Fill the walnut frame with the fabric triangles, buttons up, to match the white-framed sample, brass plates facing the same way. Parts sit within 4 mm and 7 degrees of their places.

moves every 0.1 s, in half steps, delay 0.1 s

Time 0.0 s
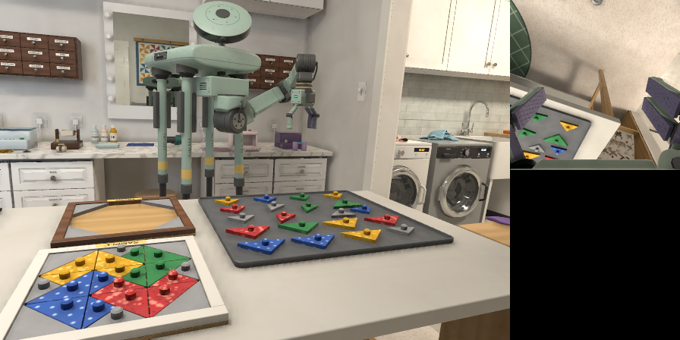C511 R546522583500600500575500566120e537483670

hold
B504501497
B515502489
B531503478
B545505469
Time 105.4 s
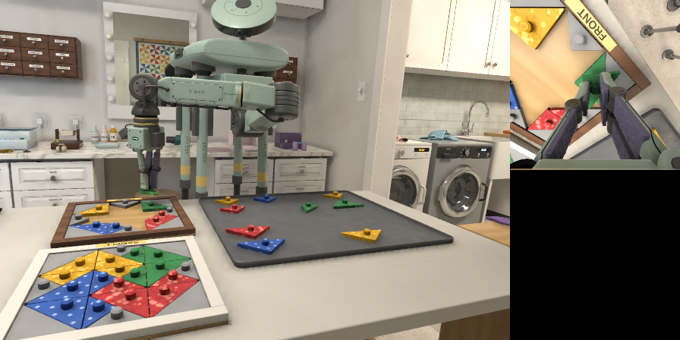C511 R428555472500600501542499591013e519499490

R466522485498524500500
R487510493
hold
hold
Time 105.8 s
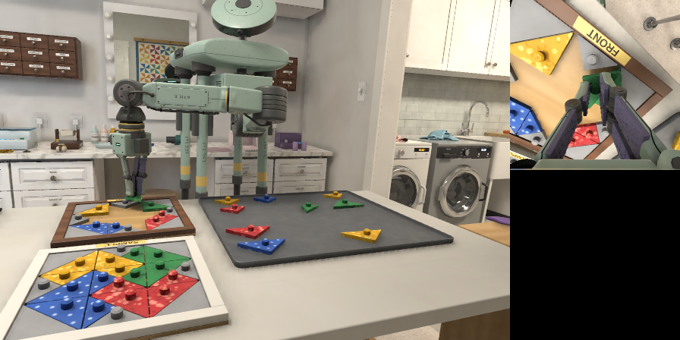C511 R422559469500600500554500584013e510501487

R502514500500498500500
R500526500500496500500
R500528498
R500520500
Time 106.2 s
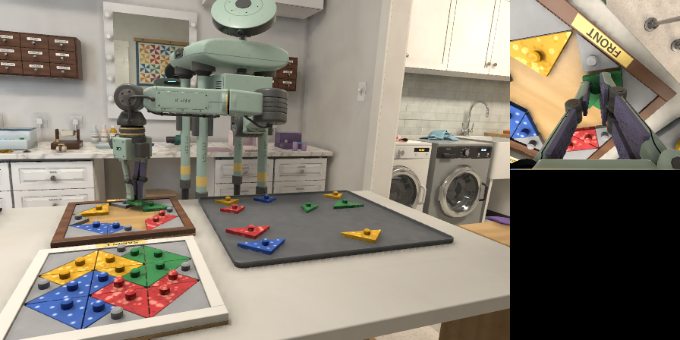C511 R422563469500600500552500585013e511503487

R500514504
R501510506
R500508504
hold
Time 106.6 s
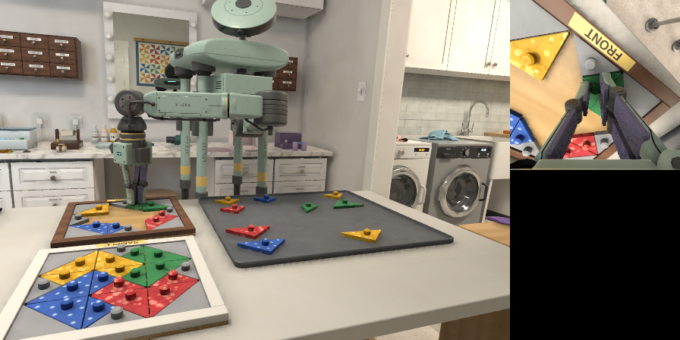C511 R422565470500600500552500585013e511504487

hold
hold
R500500500500500500513
hold
hold
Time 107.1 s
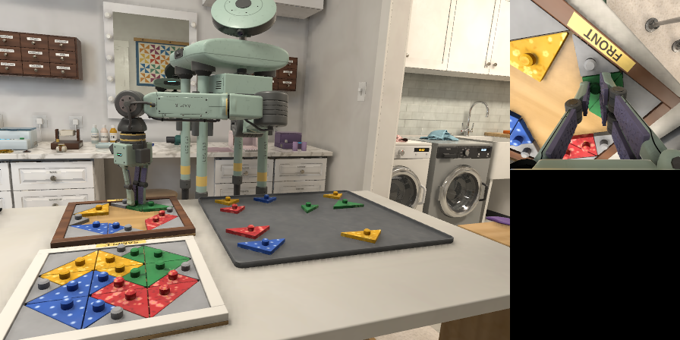C511 R422565470500600500552500585014e511504487

hold
hold
hold
R500494500
R500482500
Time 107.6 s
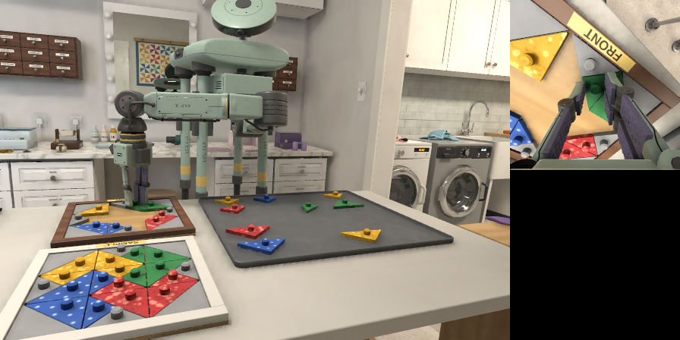C511 R422565470500600500552500585026e511504487

R514470497
R537466490
R567468482
R590474475
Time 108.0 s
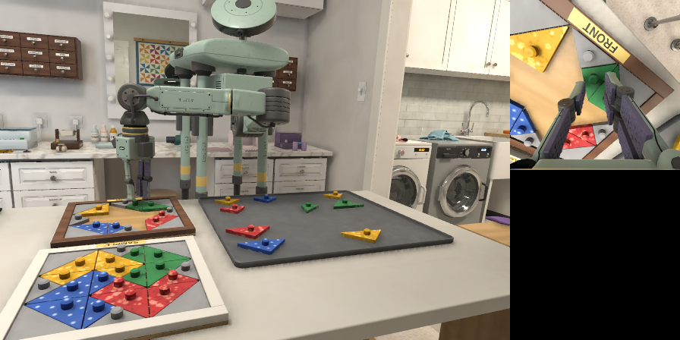C511 R426560469500600500552500585026e514502488

R604482474
R610486472500502500500
R608490472
R606492472e574508537
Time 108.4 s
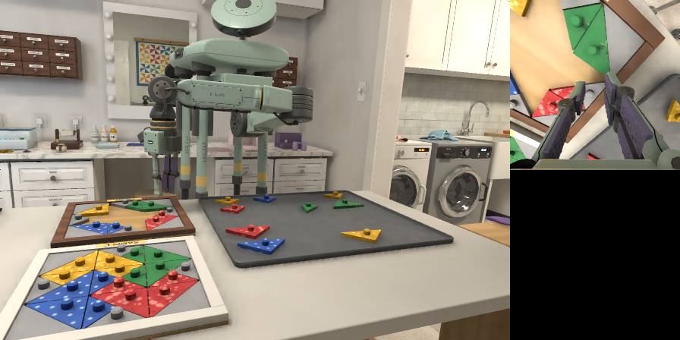C511 R449556463500600500553501585026e535501496

R608492472e574512541
R610494472
R610494472
R608498472500502498500
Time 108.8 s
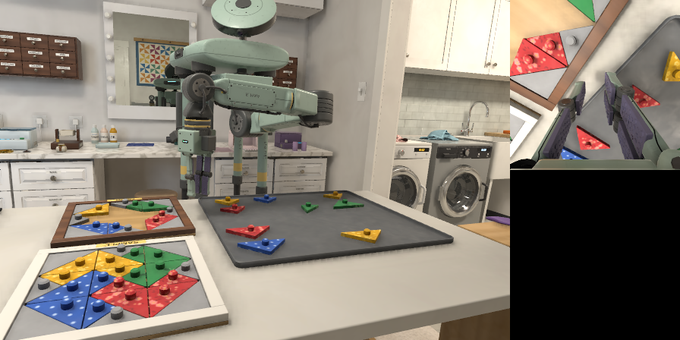C511 R468554458499600500553501585026e547502503

R610498472
R610498472
R608498472
R608500472500502500500
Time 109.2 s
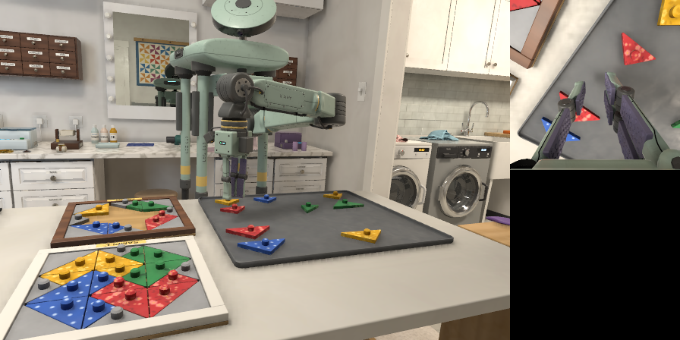C511 R491554452500600500554500584026e558504512

R610502472
R610502472
R608502472
R610502472
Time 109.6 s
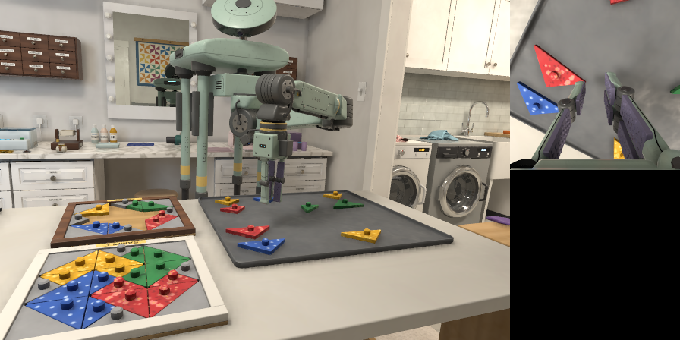C511 R513554447499600500555501584026e565505520

R608504472
R608506472500502498500
R606508472
R608508472
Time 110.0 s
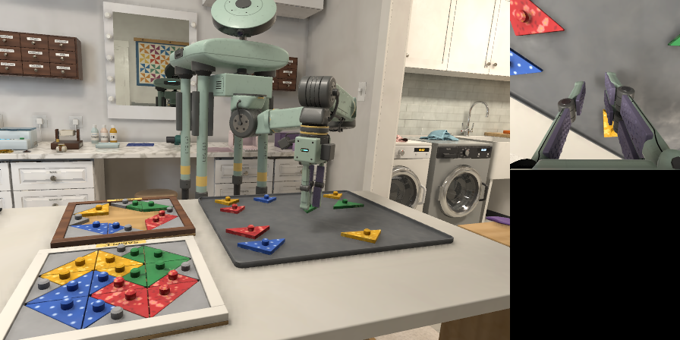C511 R536554441499600500555500584026e568506524

R602510472
R596514475
R578518479
R559522482
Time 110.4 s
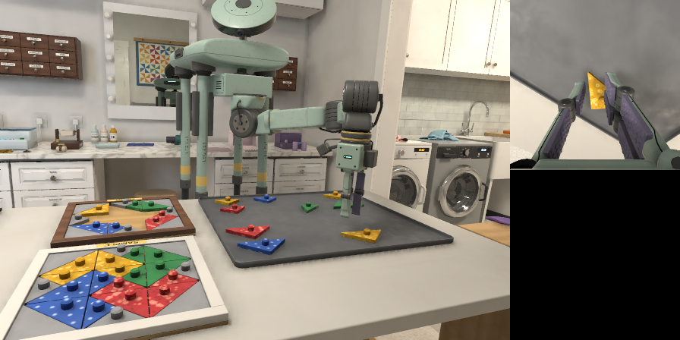C511 R558557435500600500555500583026e569507524

R533518489500502498500
R514510495
hold
hold
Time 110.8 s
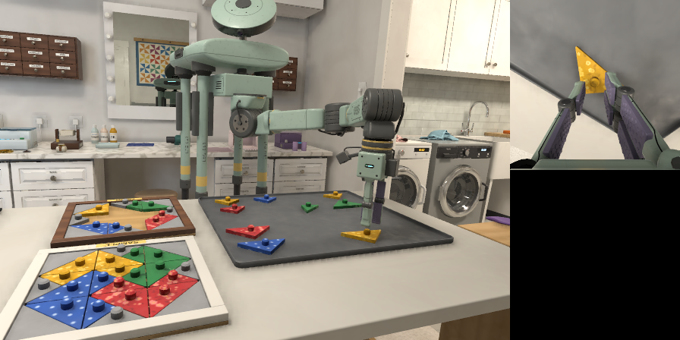C511 R566560433500600501556500583026e568509523

R500500500
hold
R500508500
R498522500
R498530500
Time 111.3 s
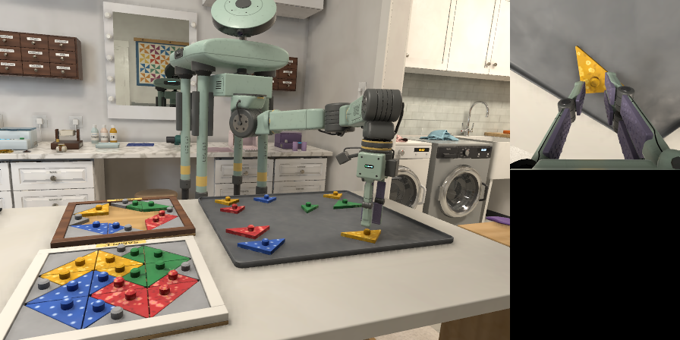C511 R566561433500600500556500583026e568509523

R498524500
R500512500
hold
hold
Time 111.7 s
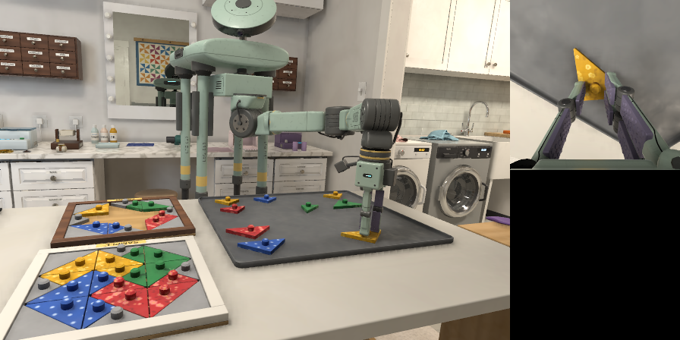C511 R566565433500600500556500583026e568512523

hold
R500500500500500500474
hold
hold
hold
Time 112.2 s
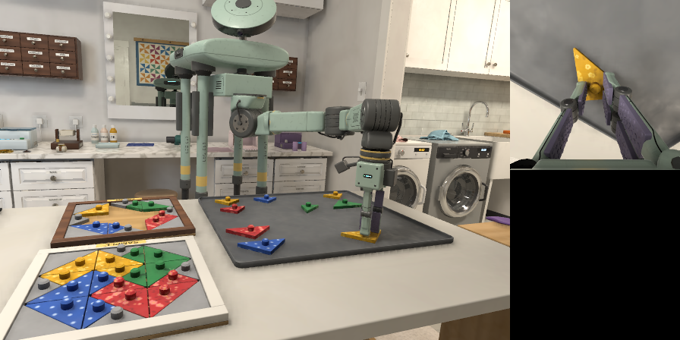C511 R566565433500600500556500583018e568512523

hold
hold
hold
hold
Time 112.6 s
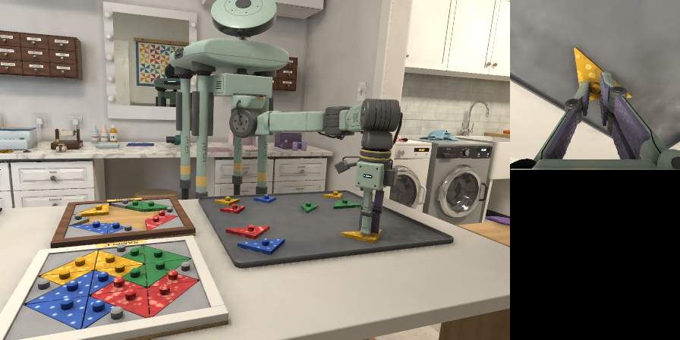C511 R566565433500600500556500583013e568512523

R500490500
R500474500
R484462503500502500500
R459460508500508500500
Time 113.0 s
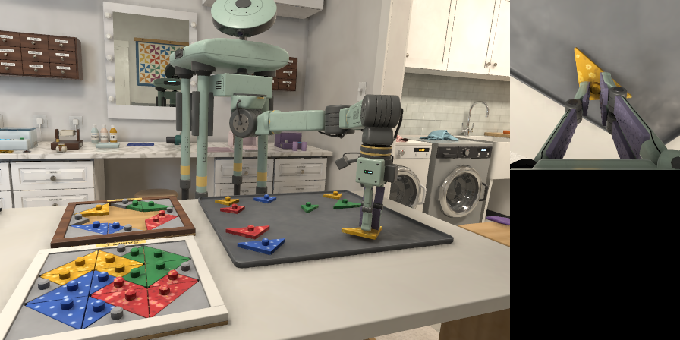C511 R565561433500600500556500583013e568509523

R429466513500512500500
R405474519500514502500
R392480522500514502500
R386484523500514502500
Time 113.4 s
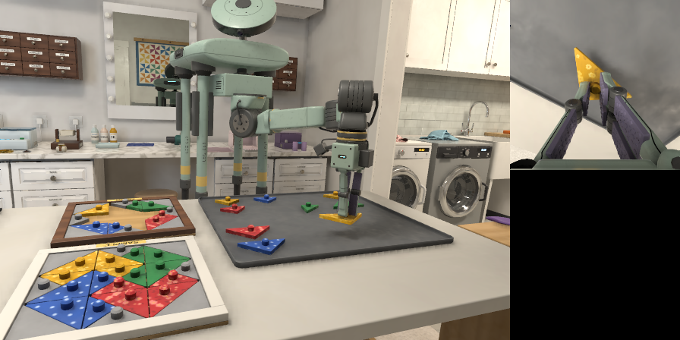C511 R550556436500600500563500578013e568507524

R385488521502514500500e489500485
R385492521502514502500
R385494521500514502500
R384494523500512502500
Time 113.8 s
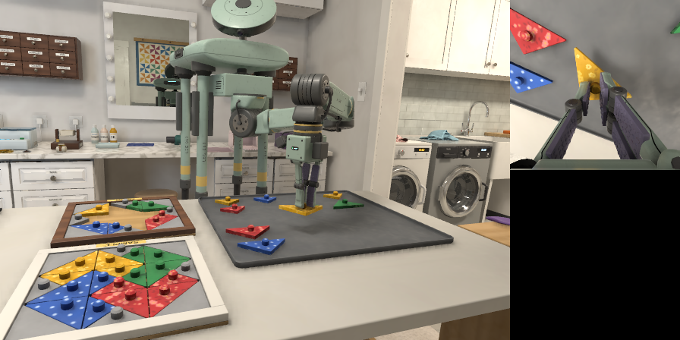C511 R527553441500600500570500571013e566506521

R387496521500512500500
R387496521502514500500
R383496521500514502500
R386498523500514502500
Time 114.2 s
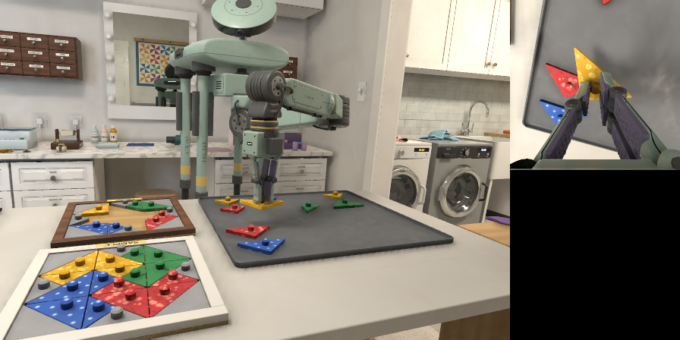C511 R503552445501600500577499564013e561504515

R386498523500514502500
R383500521500514500500
R387500521500512500500
R390502522500512500500
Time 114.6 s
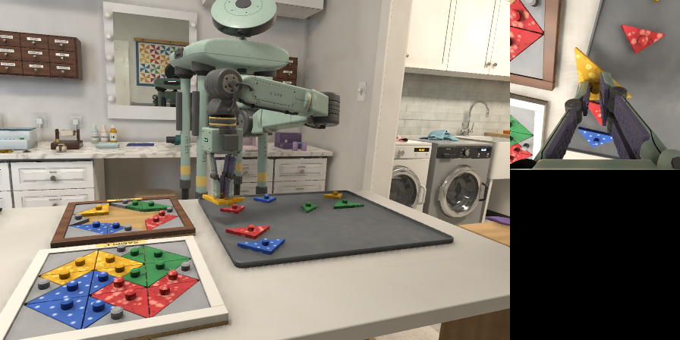C511 R479552449501600500583500556013e551503506

R388502523500514502500
R385502521500514502500
R387504521500514502500
R386506523500514500500
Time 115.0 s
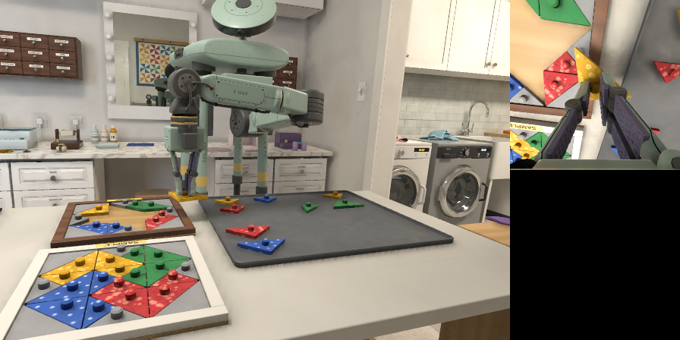C511 R456552454500600500587500548013e537502497

R386506523500514500500
R387508521500512500500
R387512521500512502500
R397514520498514502500
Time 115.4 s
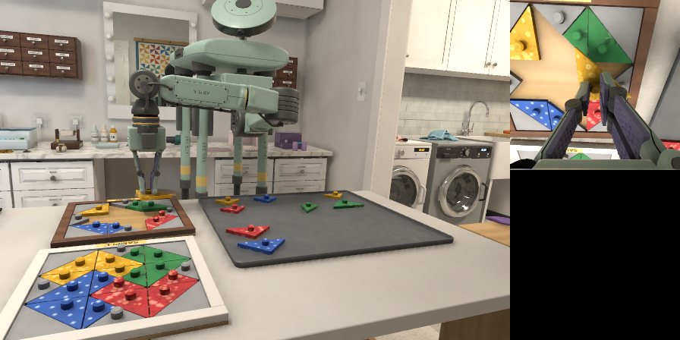C511 R429555459501600501592499539013e514502488

R415516516498514502500
R437522512500512500500
R461520508500508500500
R484510503
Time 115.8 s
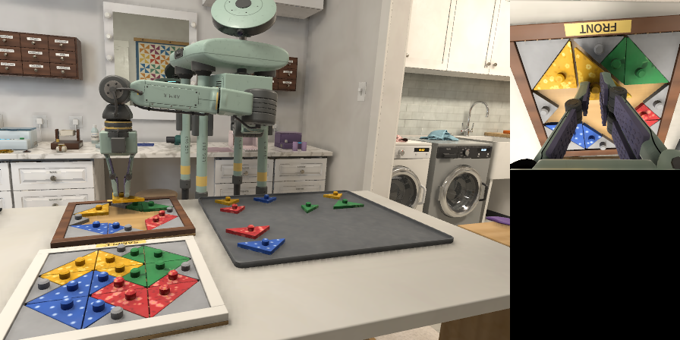C511 R416558461501600500595499531013e503503486

hold
R502500500500500502500
hold
R500500500
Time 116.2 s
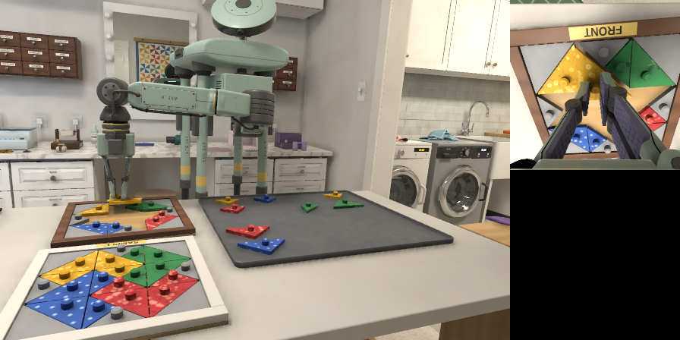C511 R415559462500600500595500531013e502504486

R500506500
R500520498
R500528498
R500524500
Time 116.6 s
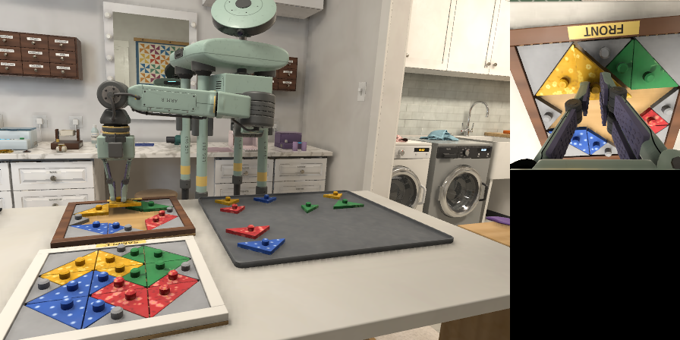C511 R415561461500600500595500531013e502505486

R498516502
R496512504
R494510505
hold
